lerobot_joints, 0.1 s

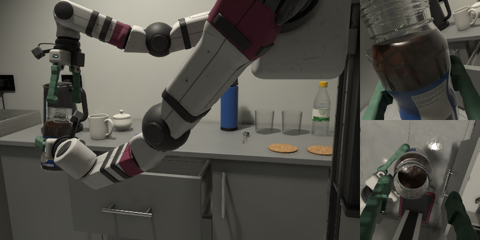R joints 74 -1 44 20 -106 -149, 608 -69 1036, 6 16 -99, -9 -98 -17, 80. L joints 36 -9 30 -61 34 -142, 622 -38 919, 71 -70 -8, -71 -69 -17, 78. Torso joints 803. Camera 81 683 1157, 26 -94 -21, -96 -26 -2
{"right_j1.pos": 74.0, "right_j2.pos": -1.2, "right_j3.pos": 44.3, "right_j4.pos": 19.8, "right_j5.pos": -106.2, "right_j6.pos": -149.1, "right_grip.pos": 80, "left_j1.pos": 36.0, "left_j2.pos": -9.1, "left_j3.pos": 29.7, "left_j4.pos": -61.0, "left_j5.pos": 33.8, "left_j6.pos": -141.7, "left_grip.pos": 78, "t1.pos": 803.3}

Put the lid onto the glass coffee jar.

{"right_j1.pos": 72.5, "right_j2.pos": 4.2, "right_j3.pos": 47.3, "right_j4.pos": 24.0, "right_j5.pos": -112.5, "right_j6.pos": -151.3, "right_grip.pos": 88, "left_j1.pos": 35.9, "left_j2.pos": -9.2, "left_j3.pos": 30.0, "left_j4.pos": -61.4, "left_j5.pos": 33.7, "left_j6.pos": -141.4, "left_grip.pos": 69, "t1.pos": 803.4}
